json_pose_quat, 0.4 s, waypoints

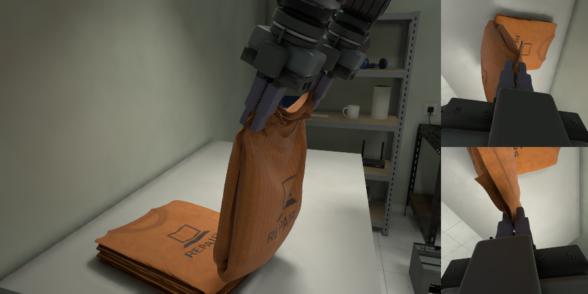R 212 -101 363, 42 -5 -91, 90 -10 42, 8. L 238 126 363, 42 -5 -91, 90 -10 42, 8. Base. Camera 49 600 459, 44 -86 -26, -89 -46 1
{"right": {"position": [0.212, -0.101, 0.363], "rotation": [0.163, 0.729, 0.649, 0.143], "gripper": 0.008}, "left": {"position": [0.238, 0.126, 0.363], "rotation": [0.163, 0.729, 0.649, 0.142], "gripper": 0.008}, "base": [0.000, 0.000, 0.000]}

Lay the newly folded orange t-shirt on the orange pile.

{"right": {"position": [0.213, -0.102, 0.353], "rotation": [0.163, 0.728, 0.650, 0.143], "gripper": 0.005}, "left": {"position": [0.239, 0.126, 0.353], "rotation": [0.163, 0.727, 0.652, 0.143], "gripper": 0.005}}
